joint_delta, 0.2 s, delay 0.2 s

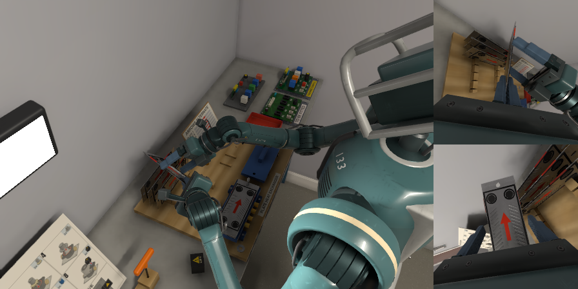R joints 44 3 -48 91 -150 66 78, 546 114 195, 52 58 -63, -13 -67 -73, 91. L joints 7 23 -9 129 -141 69 44, 474 140 203, 70 -51 -50, -5 -73 68, 3. Torso joints 505. Base. Camera 69 565 946, 41 -57 -71, -80 -60 2

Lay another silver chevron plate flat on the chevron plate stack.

R500500500498500498499460 L498500501501500496498497 B500500500
